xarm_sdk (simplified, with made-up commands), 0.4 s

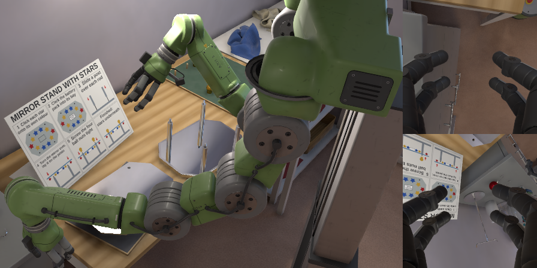R 498 -160 354, 48 42 -77, -41 88 23, 52, tips 18 -34 147, 18 34 147, -18 34 147, -18 -34 147. L 550 249 131, -3 -16 -99, -96 28 -1, 51, tips 18 34 147, 18 -34 147, -18 -33 147, -18 34 147. Base. Camera 70 890 1172, 16 -76 -64, -96 -27 8
right.set_servo_cartesian([498.1, -160.0, 354.1, 163.4, 36.6, -164.9])
right.set_gripper_position(351)
right.move_thumb(18.1, -33.9, 146.5)
right.move_index(18.4, 34.1, 146.6)
right.move_middle(-18.4, 34.4, 146.7)
right.move_ring(-18.4, -33.9, 146.7)
left.set_servo_cartesian([550.3, 249.0, 131.1, -179.3, -9.3, -106.4])
left.set_gripper_position(346)
left.move_thumb(18.5, 33.9, 146.8)
left.move_index(18.4, -33.5, 146.6)
left.move_middle(-18.4, -33.5, 146.7)
left.move_ring(-18.4, 33.8, 146.6)
base.move(0.0, 0.0, 0.0)

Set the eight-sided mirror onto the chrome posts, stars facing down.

right.set_servo_cartesian([496.7, -177.3, 322.3, 150.0, 13.2, -196.0])
right.set_gripper_position(348)
right.move_thumb(18.1, -33.8, 146.5)
right.move_index(18.4, 33.8, 146.6)
right.move_middle(-18.4, 34.8, 146.6)
right.move_ring(-18.4, -34.6, 146.9)
left.set_servo_cartesian([554.1, 250.6, 125.3, -179.0, -9.6, -103.4])
left.move_index(18.4, -33.6, 146.5)
left.move_middle(-18.4, -33.6, 146.6)
left.move_ring(-18.4, 33.5, 146.6)
base.move(-0.1, -0.1, 0.0)
